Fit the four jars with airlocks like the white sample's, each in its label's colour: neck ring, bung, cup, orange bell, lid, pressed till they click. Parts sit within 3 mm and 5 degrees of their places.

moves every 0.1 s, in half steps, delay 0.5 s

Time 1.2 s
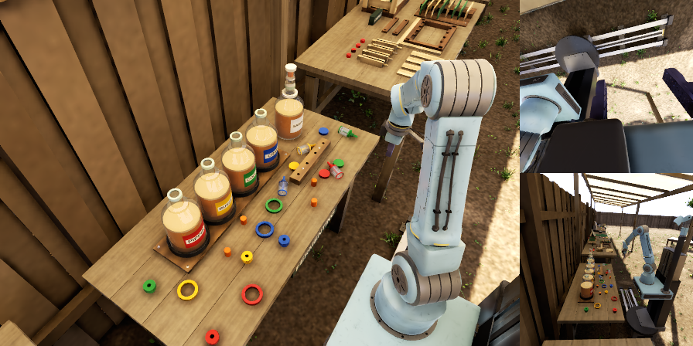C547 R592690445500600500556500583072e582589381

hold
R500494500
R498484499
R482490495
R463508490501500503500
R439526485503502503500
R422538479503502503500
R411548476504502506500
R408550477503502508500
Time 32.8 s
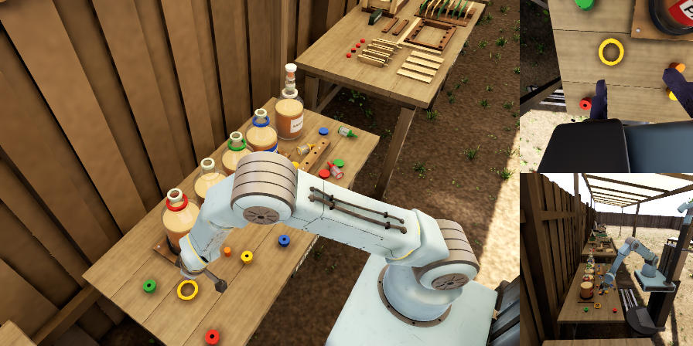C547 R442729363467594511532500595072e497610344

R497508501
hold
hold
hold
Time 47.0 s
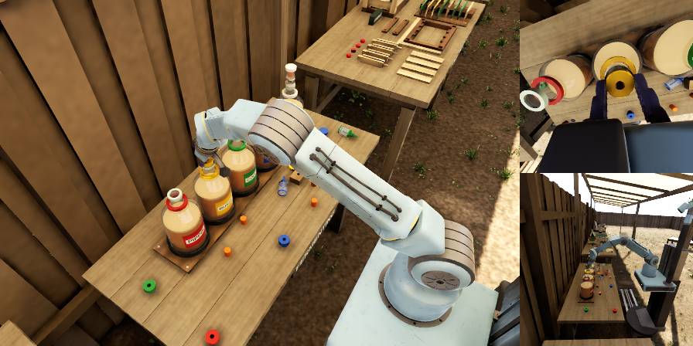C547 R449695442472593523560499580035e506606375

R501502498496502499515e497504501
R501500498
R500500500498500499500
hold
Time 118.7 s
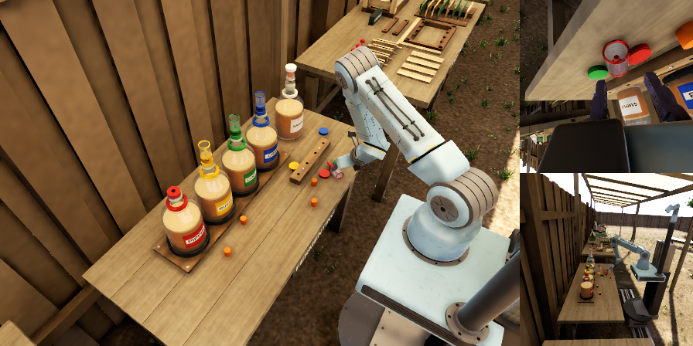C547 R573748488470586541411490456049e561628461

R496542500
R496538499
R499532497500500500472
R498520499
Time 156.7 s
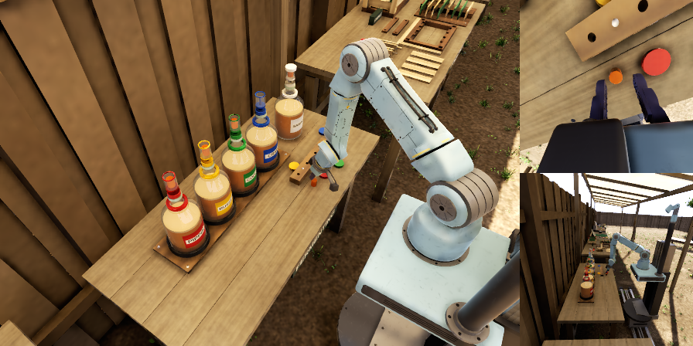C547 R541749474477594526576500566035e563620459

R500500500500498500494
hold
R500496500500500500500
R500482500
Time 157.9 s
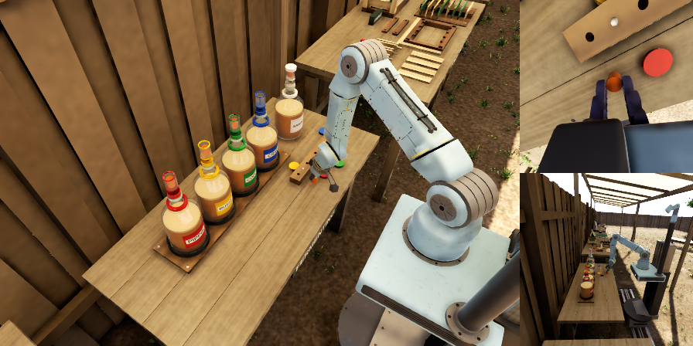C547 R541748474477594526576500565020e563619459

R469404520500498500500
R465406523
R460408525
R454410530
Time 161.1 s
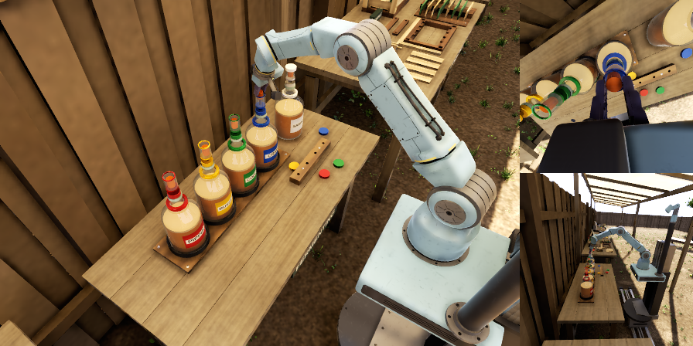C547 R492675505477594525575500566020e553597435

hold
hold
hold
hold
R500500500500500500492
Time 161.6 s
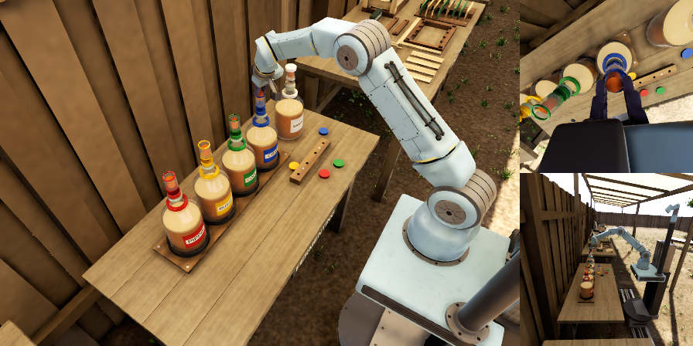C547 R492675505477594525575500567020e553598435

hold
hold
hold
R498496499500500500509
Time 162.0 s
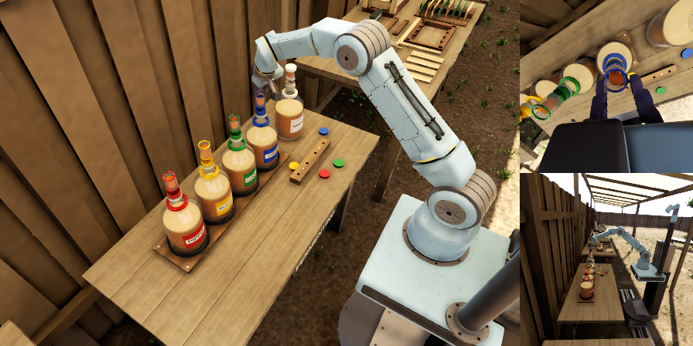C547 R492675505477594525575500567031e553598435

R499492497
R506488496
R517484496
R533488508
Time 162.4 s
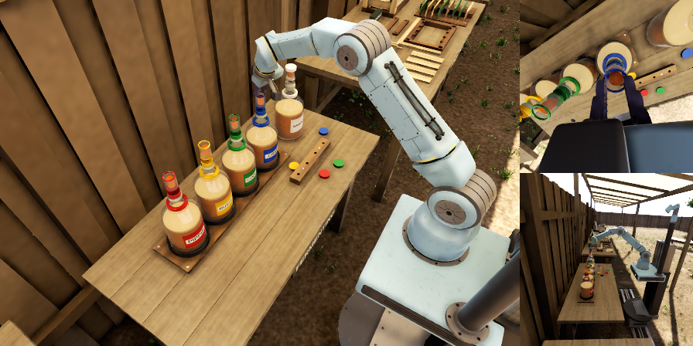C547 R492675505477594525575500567023e553598435

R551496528500502500500
R572510547500504500500
R582520555500504500524
R585532558500506500500
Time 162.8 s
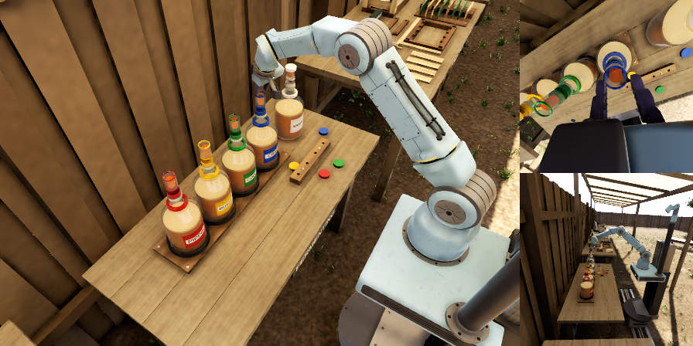C547 R492674505477594526575500567032e553597434

R585544558500508500500
R577554555500508500500
R574558552500508500500
R572566551500508500500
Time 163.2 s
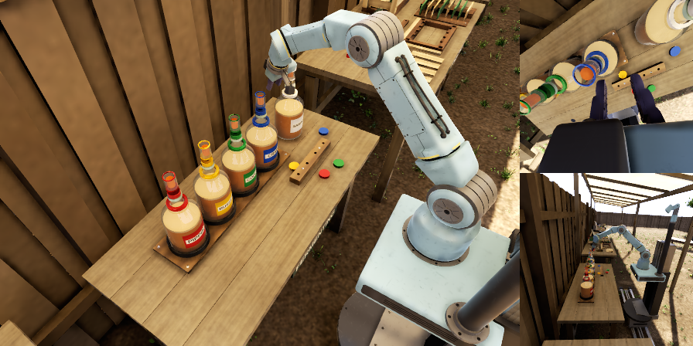C547 R505674512478594526576500565032e559594437

R569568550500508500500
R564574546500508500500
R562578545500508500500
R559582542500508500500
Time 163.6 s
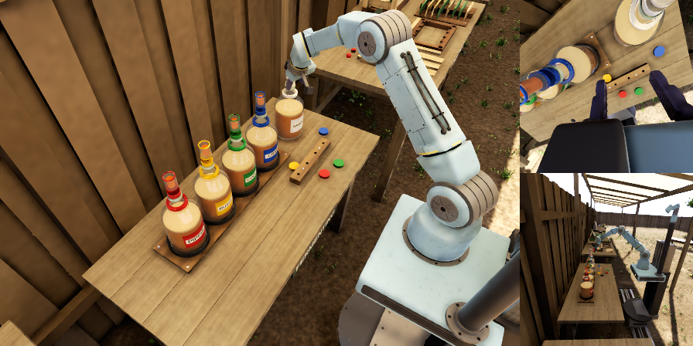C547 R522684524479594527579500561056e567597446

R554584538500508500500
R550590537500508500500
R546590535500508500500
R543594532503508499500
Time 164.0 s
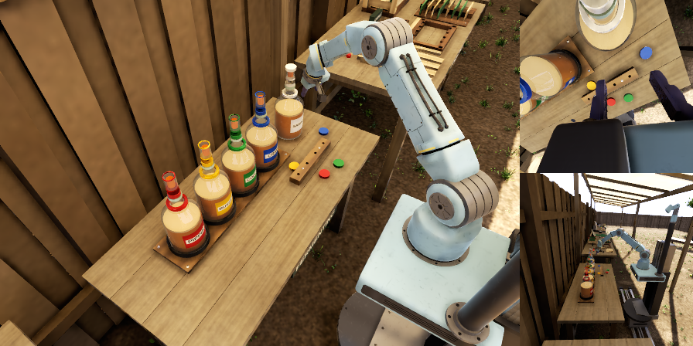C547 R537700535481594528583500556056e573606456

R537596527503506499500
R531600520500506500500
R522594515500506500500
R512570509
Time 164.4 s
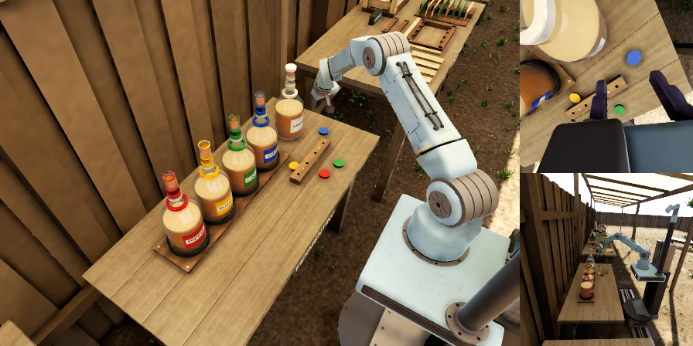C547 R549718544482594529586500551056e579619466

R505546504
R502522501
hold
hold
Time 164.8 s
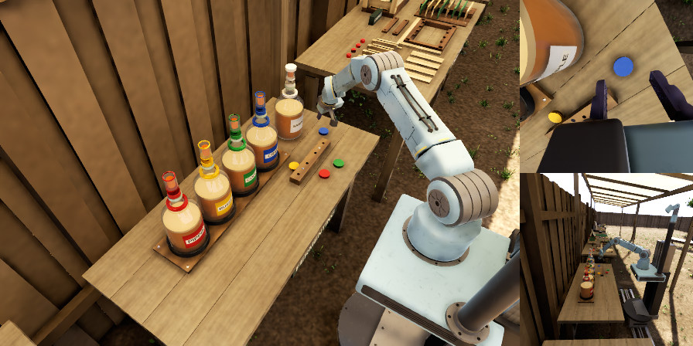C547 R556740549484594530588500547056e582637474

hold
hold
R500512500
R498528499
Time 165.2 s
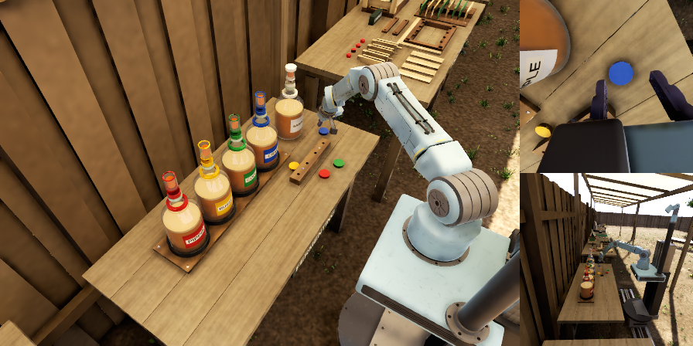C547 R557748550484594530589500546056e583646476

R499540497
R500542500
R500538500
R500530500500500500472
R502514501
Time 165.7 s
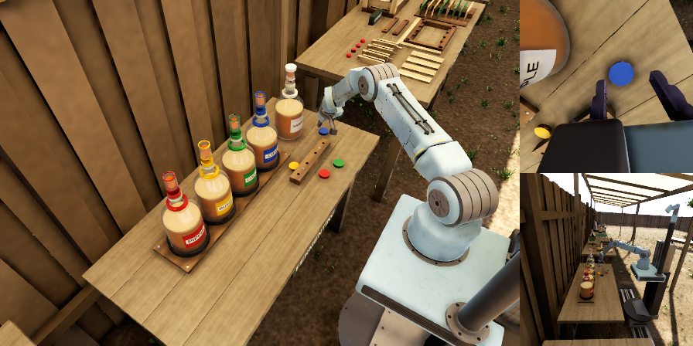C547 R557750550485594530589500546056e582647476

R504504501
hold
hold
hold
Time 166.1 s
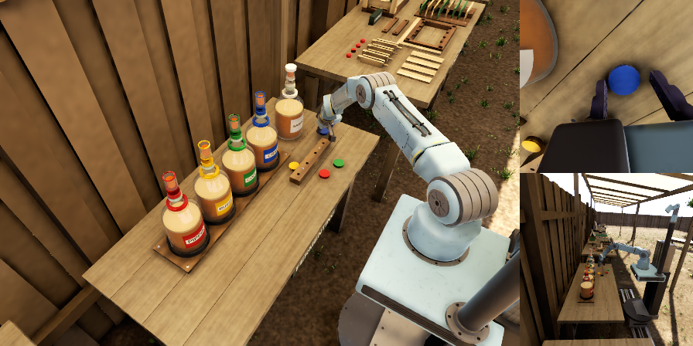C547 R557759550485594530589500546056e582655476

R500498500
R501484498
R500466496
R495444485
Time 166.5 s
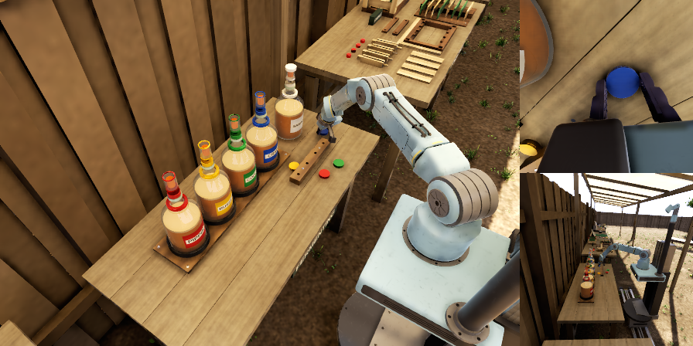C547 R558760550485594530589500546042e583657477

R487426473502500501500
R482412463502498501500
R478408457501498503500
R472406455501498503500
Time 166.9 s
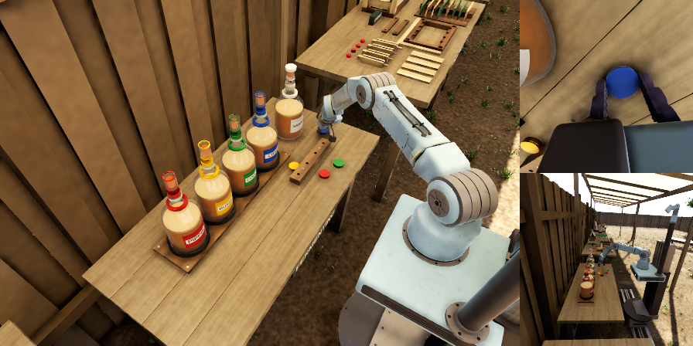C547 R558757550484594531589500546041e583655477

R468408455502498501500
R463412456504498501500
R461414457504498501500
R456412457502498501500
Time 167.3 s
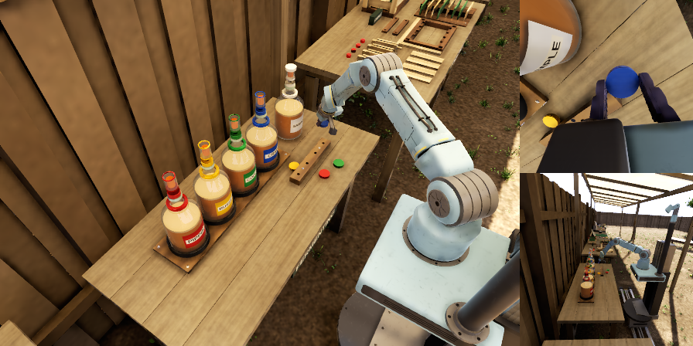C547 R555741544484593532588500547041e581638474

R452414458502498501500
R447418458503496503500
R444420457503496503500e468442438
R440422460504498501500e462450436
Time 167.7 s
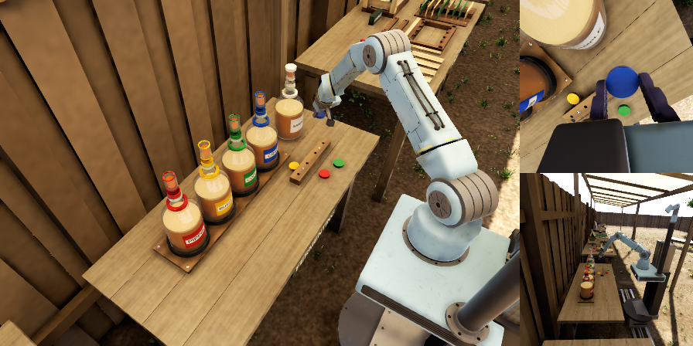C547 R548721534482592534588500548041e578617465

R432424459504498501500e464456437
R433430461504498501500
R428432464
R423436466501498503500
